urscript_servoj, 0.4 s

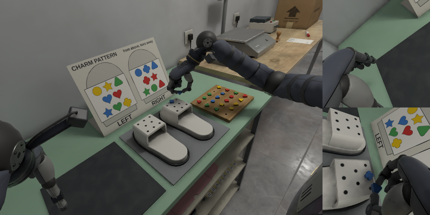R joints 63 33 -38 90 73 -87 -13, 597 -149 107, 1 2 -100, 58 82 2, 6, tips 18 31 106, 18 62 108, 6 43 68, -10 41 60, -21 40 55. L joints 94 80 -71 119 78 -82 40, 482 356 174, 0 0 -100, -100 -2 0, 96, tips 15 12 123, 21 -103 125, 4 -106 126, -13 -107 121, -28 -104 102. Torso joints 597. Camera 158 303 491, 64 -50 -58, -67 -74 -10
servoj([1.1038, 0.5789, -0.6564, 1.5761, 1.2806, -1.5208, -0.2334]) # right
rq_move(238) # right
set_thumb([0.018, 0.031, 0.106]) # right
set_index([0.018, 0.062, 0.108]) # right
set_middle([0.006, 0.043, 0.068]) # right
set_ring([-0.010, 0.041, 0.060]) # right
set_little([-0.021, 0.040, 0.055]) # right
servoj([1.6423, 1.3912, -1.2320, 2.0724, 1.3679, -1.4255, 0.6932]) # left
rq_move(0) # left
set_thumb([0.015, 0.012, 0.123]) # left
set_index([0.021, -0.103, 0.125]) # left
set_middle([0.004, -0.106, 0.126]) # left
set_ring([-0.013, -0.107, 0.121]) # left
set_little([-0.028, -0.104, 0.102]) # left
set_torso([0.597])

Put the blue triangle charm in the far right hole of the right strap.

servoj([1.1100, 0.5461, -0.6721, 1.5281, 1.2559, -1.4941, -0.2532]) # right
rq_move(255) # right
set_thumb([0.017, 0.033, 0.105]) # right
set_index([0.019, 0.057, 0.106]) # right
set_middle([0.006, 0.044, 0.066]) # right
set_ring([-0.010, 0.042, 0.058]) # right
set_little([-0.021, 0.041, 0.054]) # right
servoj([1.6420, 1.3920, -1.2319, 2.0722, 1.3691, -1.4249, 0.6927]) # left
set_index([0.021, -0.105, 0.125]) # left
set_middle([0.004, -0.107, 0.126]) # left
